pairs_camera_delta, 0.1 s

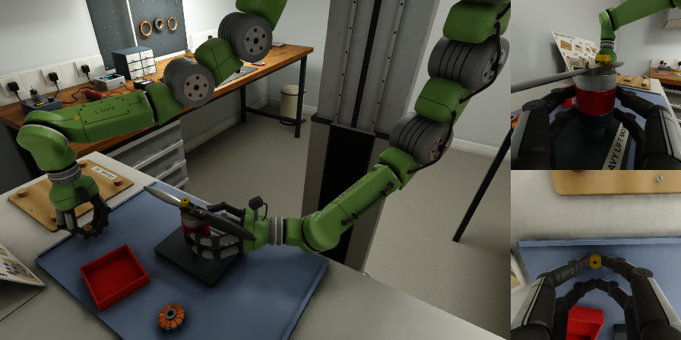R -393 143 719, 7 85 52, 54 -47 70, 14, tips 19 -15 146, 18 14 146, -18 5 143, -18 -6 143. L -120 126 644, -100 -3 4, 5 -56 83, 49, tips 19 32 146, 18 -33 146, -18 -34 146, -18 33 146. Base. Camera 549, 0 -83 -56

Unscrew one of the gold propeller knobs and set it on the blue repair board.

R: position x=+0 y=+4 z=+2 rotation rx=+0.0 ry=-0.3 rz=+0.0 grip=-14 thumb thumb_x=+0 thumb_y=+16 thumb_z=-6 index index_x=-2 index_y=-23 index_z=-10 middle middle_x=+0 middle_y=-13 middle_z=-6 ring ring_x=+0 ring_y=+13 ring_z=-6 | L: position x=+0 y=+0 z=+0 grip=-15 thumb thumb_x=+0 thumb_y=-34 thumb_z=-14 index index_x=+0 index_y=+47 index_z=-22 middle middle_x=+0 middle_y=+48 middle_z=-22 ring ring_x=+0 ring_y=-46 ring_z=-20 | base forward=+0 left=+0 turn_left=+0.0
